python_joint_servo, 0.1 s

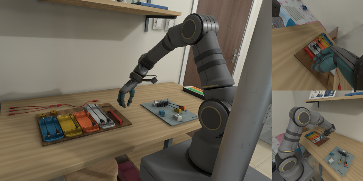R joints 2 25 -2 101 41 64 -118, 459 73 70, 1 -2 -100, -3 100 -2, 10, tips 12 28 104, 20 51 105, 6 51 105. Torso joints 473. Base. Camera -179 476 409, 77 -54 -33, -55 -83 9
arm.servo_j([0.038, 0.443, -0.039, 1.757, 0.721, 1.126, -2.061])
arm.gripper.move(0.010)
arm.move_thumb(0.012, 0.028, 0.104)
arm.move_index(0.020, 0.051, 0.105)
arm.move_middle(0.006, 0.051, 0.105)
torso.move(0.473)
base.move(0.000, 0.000, 0.000)

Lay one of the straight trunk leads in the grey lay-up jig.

arm.servo_j([-0.070, 0.459, 0.018, 1.733, 0.746, 1.031, -1.923])
arm.move_index(0.020, 0.050, 0.105)
